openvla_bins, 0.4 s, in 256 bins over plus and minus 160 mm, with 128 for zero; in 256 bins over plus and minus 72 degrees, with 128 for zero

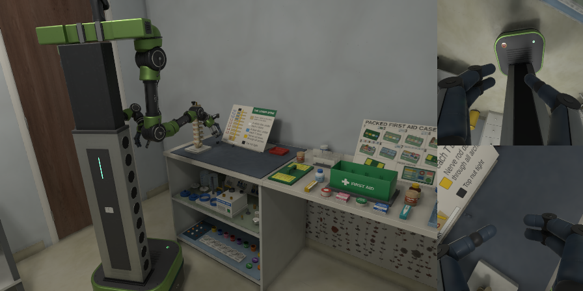R 13 -73 1934, 63 73 26, -15 44 -88, 36, tips 0 -27 129, 12 26 130, -12 27 131. L -498 -1 1931, -5 98 17, 90 12 -42, 44, tips 0 31 145, 12 -30 146, -12 -30 146. Base. Camera 1507, -6 -95 -32

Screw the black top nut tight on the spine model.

128 128 128 128 128 128 74 128 128 128 128 128 128 128 128 128 121 134 126 128 127 128 88 128 128 128 128 128 128 128 128 128 128 128 128
